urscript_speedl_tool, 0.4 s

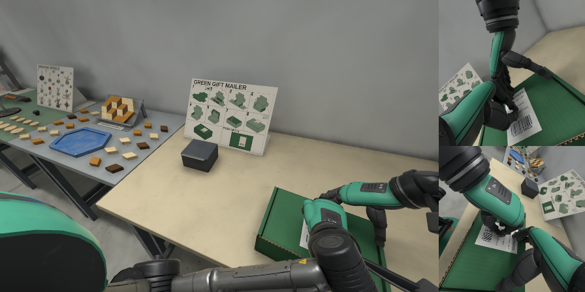R 290 406 211, 5 99 -14, -70 13 70, 96, tips 15 -12 123, 21 106 124, 4 107 125, -13 107 121, -28 104 102. L 228 414 208, 12 96 25, -43 28 -86, 0, tips 15 -38 123, 19 -48 125, 7 -44 65, -10 -42 58, -22 -41 52. Base. Head 26 33. Camera 513, -2 60 80, 100 3 0

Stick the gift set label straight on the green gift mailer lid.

speedl(in_tool([-0.018, -0.037, -0.069, 0.00, -0.03, -0.09]), a=5) # right
rq_move(0) # right
set_thumb([0.000, 0.000, 0.000]) # right
set_index([0.000, 0.000, 0.000]) # right
set_middle([0.000, 0.000, 0.000]) # right
set_ring([0.000, 0.000, 0.000]) # right
set_little([0.000, 0.000, 0.000]) # right
speedl(in_tool([0.000, -0.023, -0.009, 0.00, 0.00, 0.00]), a=5) # left
rq_move(255) # left
set_thumb([-0.001, 0.010, 0.002]) # left
set_index([0.002, -0.009, 0.002]) # left
set_middle([0.000, 0.000, 0.004]) # left
set_ring([0.000, 0.001, 0.002]) # left
set_little([0.002, 0.003, 0.004]) # left
set_base([0.000, 0.000, 0.000])
set_head([0.00, 0.00])
